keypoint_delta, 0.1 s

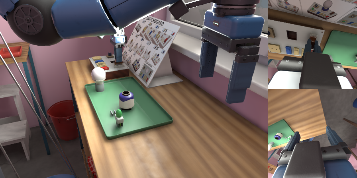R 156 177 360, 0 100 0, 17 0 -99, 94. L -84 370 1036, 0 100 0, 36 0 -93, 13. Base. Camera 457, -1 46 89, 100 2 0

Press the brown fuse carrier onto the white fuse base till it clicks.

R501500501 L500509500496499512505499488 B500500500
